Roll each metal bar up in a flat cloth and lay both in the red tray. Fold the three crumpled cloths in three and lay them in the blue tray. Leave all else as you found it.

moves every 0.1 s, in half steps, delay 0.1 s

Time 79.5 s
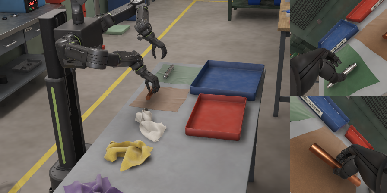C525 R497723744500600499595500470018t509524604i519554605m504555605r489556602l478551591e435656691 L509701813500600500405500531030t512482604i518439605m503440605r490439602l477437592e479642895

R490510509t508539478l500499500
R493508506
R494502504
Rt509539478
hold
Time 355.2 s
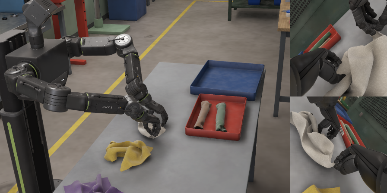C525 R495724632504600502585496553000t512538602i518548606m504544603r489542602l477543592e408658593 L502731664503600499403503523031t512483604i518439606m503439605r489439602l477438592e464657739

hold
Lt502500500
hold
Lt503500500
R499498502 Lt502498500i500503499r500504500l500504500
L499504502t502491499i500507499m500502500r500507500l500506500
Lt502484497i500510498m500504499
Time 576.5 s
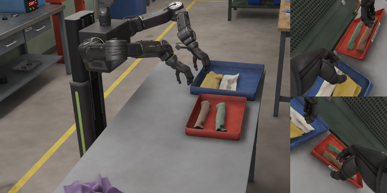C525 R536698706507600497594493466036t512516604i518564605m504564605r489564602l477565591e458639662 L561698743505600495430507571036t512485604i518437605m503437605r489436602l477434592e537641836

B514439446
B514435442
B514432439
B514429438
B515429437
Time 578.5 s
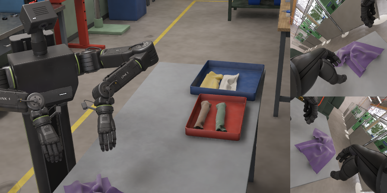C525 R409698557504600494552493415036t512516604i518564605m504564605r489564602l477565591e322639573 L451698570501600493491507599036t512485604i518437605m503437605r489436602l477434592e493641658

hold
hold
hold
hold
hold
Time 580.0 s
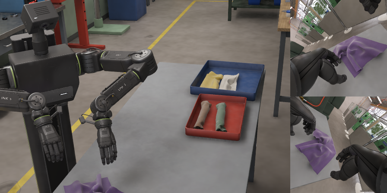C525 R410698557504600494552493415036t512516604i518564605m504564605r489564602l477565591e322639573 L451712567501600495480506598036t512485604i518437605m503437605r489436602l477434592e490648651

L493548491500488500500
L493548491502488501500t500499500
L492548492502488501500
L492544492500490500500
L493532495
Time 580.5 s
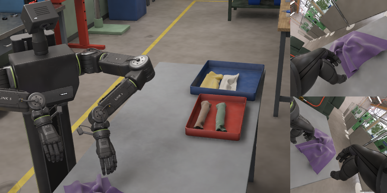C525 R410698557504600494552493415036t512516604i518564605m504564605r489564602l477565591e322639573 L449722565501600496472504596035t512484604i518437605m503437605r489436602l477434592e487654646

L496516498500496500500
hold
L499500502
hold
hold
L499508502
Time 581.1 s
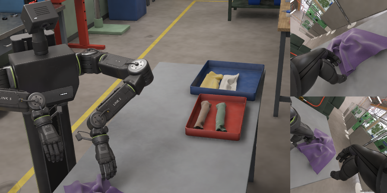C525 R410698557504600494552493415036t512516604i518564605m504564605r489564602l477565591e322639573 L449726564501600496469504595035t512484604i518437605m503437605r489436602l477434592e486657644

L501518503
L502524501
L502522501
L500516500
L499512502
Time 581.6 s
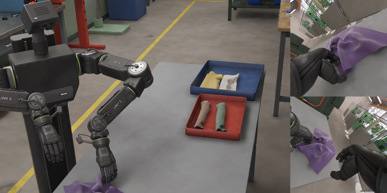C525 R410698557504600494552493415036t512516604i518564605m504564605r489564602l477565591e322639573 L449730564501600496469504595035t512484604i518437605m503437605r489436602l477434592e486659643

hold
Lt501501500
Lt501499500i500501500r500501500l500502500
Lt501494500i500503500m500502500r500505500l500506500
Lt501491499i500505500
Lt501486498i500506499m500504499r500504500
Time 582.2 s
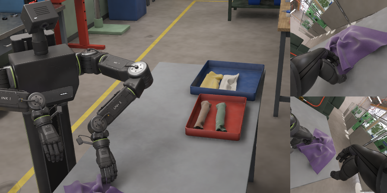C525 R410698557504600494552493415036t512516604i518564605m504564605r489564602l477565591e322639573 L449731564501600496469504595034t512484604i518437605m503437605r489438602l477436592e486660643

Lt502486497i500507499m500504499r500503500l500503500
Lt500505501i500498500m500501500r500498500l500497500
Lt499511502i500496501m500499501
Lt499511502i500495501
Lt499509502i500497501m500498501
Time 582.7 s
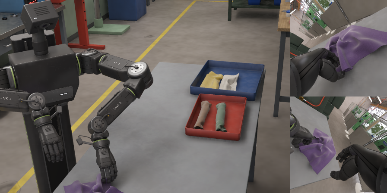C525 R410698557504600494552493415036t512516604i518564605m504564605r489564602l477565591e322639573 L449731564501600496469504595022t513475603i518441605m503440605r489440602l477438592e486660643

Lt500505501i500501500m500500501r500501500l500501500
hold
Lt500502501i500501500r500504500l500504500
Lt500495499i500503499m500502499r500505500l500506500
Lt501489498i500506499m500503499r500505500
Lt501487496i500508498m500504498
Lt501489497m500504499r500502500
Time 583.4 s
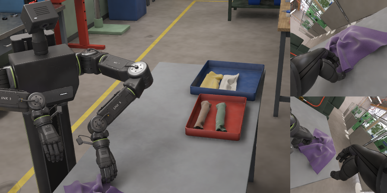C525 R410698557504600494552493415036t512516604i518564605m504564605r489564602l477565591e322639573 L449731564501600496469504595021t513476603i518443605m503441605r489444602l476443592e486660643

Lt500493498i500504499m500503500r500502500l500502500
hold
Li500503500m500502500r500502500l500502500
Lt500497499i500503500r500502500l501502500
Lt501497499i500503500m500502500r500502500
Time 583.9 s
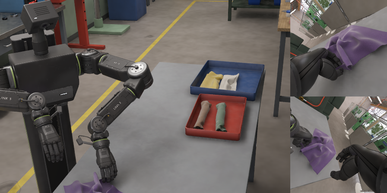C525 R410698557504600494552493415036t512516604i518564605m504564605r489564602l477565591e322639573 L449731564501600496469504595006t513465601i518448604m503446604r489447602l476445592e486660643

Lt501497499i499503499r500502500l500502500
Lt501497500r500502500l500502500
Li500503500m500501501
hold
Lt501496499m500502500r500502500l500502500
Li500504499m500502500
Lt500495498r500502500l500502500
Lm500502500
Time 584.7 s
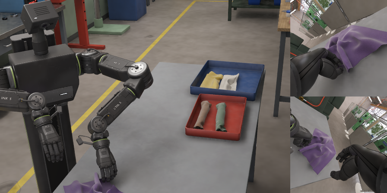C525 R410698557504600494552493415036t512516604i518564605m504564605r489564602l477565591e322639573 L449731564501600496469504595000t513463601i518451604m503450604r489452602l477451592e486660643

Li499505499r500501500l500501500
hold
Lt501495499r500501500l500501500
Lt501494498m500502499
Lr500501500l500501500
Lt501493497i500506498r500501500l500501500
Lt501493498
Lm500502500
hold
hold
Lm500503499r500501500l500501500
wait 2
R502512501500504500500 L503496503
R506526501500506500500 L505490504
R509536500502508501500 L508484506i500507498e503488503
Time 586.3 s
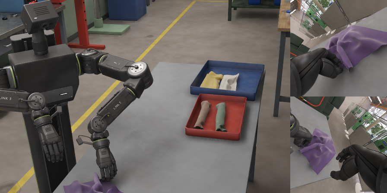C525 R410699557504600494551493415036t512516604i518564605m504564605r489564602l477565591e322639573 L449731564501600496469504595000t514463602i518450605m503451604r489455602l477453592e486660643

R509540500502510501500 L508482506t501493497e506486507
R510538498500510500500 L509484508e506486507
R507540499500510500500 L511486509
R510538498500510500500 L515488511i499507498
R509540500502510501500 L517490512
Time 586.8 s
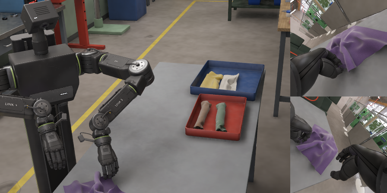C525 R412707556503600494546494411036t512516604i518564605m504564605r489564602l477565591e327643571 L451728565501600496469504595000t514463602i518451605m503452604r489455602l477453592e487657645

R510540498500510500500 L519492512m501503499r500501500
R509540500500510500500 L520492513t501492497l500501500
R507540499500510500500 L522492514
R507540499500510500500e529518497 L523494517i500507497
R507540499502510501500e529522497 L525494517
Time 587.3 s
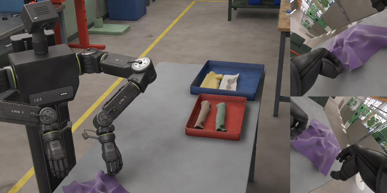C525 R414715556502600495539495408036t512516604i518564605m504564605r489564602l477565591e332648570 L455727567501600496469504595000t514463602i517451605m504452604r489456602l476454592e490656649

R510540498500510500500m500499500e525518498 L527496518
R510538498500510500500e525526498 L531496520
R508536497500508500500e522522499 L531498520i499508498
R504526500 L521498516
R502514501
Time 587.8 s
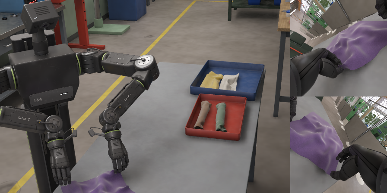C525 R416723555501600496533496406035t512516604i518564605m504563605r489564602l477565591e337652570 L461726571501600496469504595000t514463602i518451605m504452604r489456602l476454592e493656654

R499504502500502500500
Lt501491496m500503499r500501500
hold
hold
R489504500500496500500
R480510500500494500500
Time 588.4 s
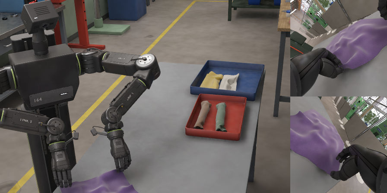C525 R416725555501600496531496405035t512516604i518564605m504563605r489564602l477565591e338653570 L462726572501600496469504595000t514463602i517451605m504453604r489457602l476454592e494655655

R477516499500492500500
R478518499500492500500
R487518501
R491520500
R496518500
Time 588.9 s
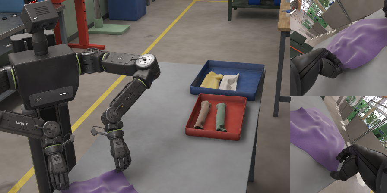C525 R413728554501600496536496407035t512516604i518564605m504563605r489564602l477565591e334655569 L462726572501600496469504595000t514463602i517451605m504453604r489457602l476454592e494655655

R497516501
hold
R499504502
Rr500499500l500499500 Ll500501500
Rt501504500i500497500m500499500
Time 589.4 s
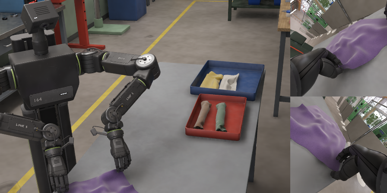C525 R412731554501600496536496407035t512516604i518564605m504563605r489564602l477565591e334656569 L462726572501600496469504595000t514463602i517451605m504453604r489457602l476454592e494655655

Rt501510498i500494499m500497499
Rr500494500l500495500
Rt502514497i500494498m500496499r500494500l500494500
Rt500496502i500502501m500500501r500499500l500499500
hold
Ri500505501
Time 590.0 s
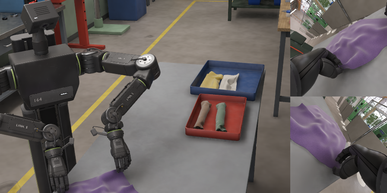C525 R412731554501600496536496407019t513527602i518557604m504559604r489558602l477560592e334656569 L462726572501600496469504595000t514463602i518451605m504453604r489457602l476455592e494655655

Rt499491502i500503501
Rt499493501i499500500m500499500r500499500l500499500
Rt499492501i500498500
Rt500499500r500496500l500496500
Rt500506499i500496499m500498499r500495500l500495500
Rt501512497i500494498m500497499
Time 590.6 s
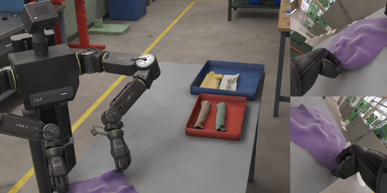C525 R413731554501600496536496407025t513522604i518560605m504560605r489558602l477560592e334656569 L462726572501600496469504595000t514463602i518451605m504453604r489457602l476455592e494655655

Rt501514496i500493498m500497499
Rt501511497r500498500
Ri500496500m500498500l500498500
Rm500498500r500498500
Rt500503500i500497500m500498500r500498500l500498500
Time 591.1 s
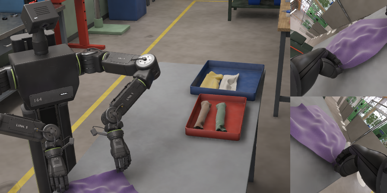C525 R412731554501600496536496407006t514536601i518553604m504556604r489554602l476556592e334656569 L462726572501600496469504595000t514463602i518451605m504453604r489457602l476455592e494655655

Ri500496500m500497500r500498500l500498500
Rt500503499i500496499r500498500l500498500
Rt500504499i500496499m500497500r500497500l501497500
Rt500503499i500496499l501497500
Rt500503499m500498500
Rt500504499r500499500
Ri499496499m500498500r500499500l500499500
Ri499495499
Rt500505499r500498500l500499500
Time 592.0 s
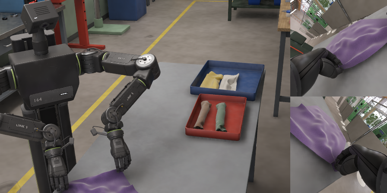C525 R412731554501600496536496407000t513538601i517551604m504550604r489549602l477551592e334656569 L462726572501600496469504595000t514463602i518451605m504453604r489457602l476455592e494655655

Rt501505498i500494498m500498499l500498500
Rr500498500
Rt501506498
Rm500499500
hold
hold
Ri500493498r500499500l500499500
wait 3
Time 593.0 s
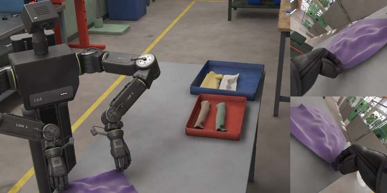C525 R412731554501600496536496407000t513539602i518551605m504548603r489546602l477548592e334656569 L462726572501600496469504595000t514463602i518451605m504453604r489457602l476455592e494655655

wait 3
R499492502 L500496500
R499480502500502500500 L500494500498498499500
R500470500i499493498m500499500 L500488500
R499464502498504499500t501505498 L499484502
R501460503498504499500 L499480502498498499500
R502456501498504499500t501506498i500493498r500499500l500499500e499474502 L499478502
